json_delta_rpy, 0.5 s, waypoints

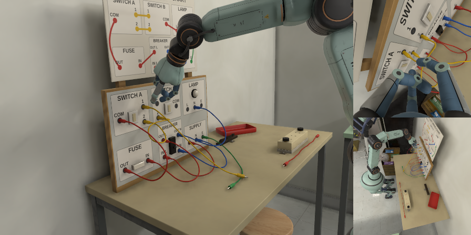R 561 176 301, 65 -7 -75, -75 5 -66, 28, tips 0 28 101, 17 10 147, -16 9 147. Base. Camera -84 804 425, 65 -73 -21, -75 -66 -6

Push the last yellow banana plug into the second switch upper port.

{"arm": {"position": {"x": -60.8, "y": -40.7, "z": -50.7}, "rotation": {"roll": 11.0, "pitch": 10.7, "yaw": -26.3}, "thumb": {"thumb_x": 0.0, "thumb_y": 0.4, "thumb_z": 0.6}, "index": {"index_x": 0.1, "index_y": -0.3, "index_z": -0.4}, "middle": {"middle_x": 0.2, "middle_y": 0.0, "middle_z": 0.0}}}
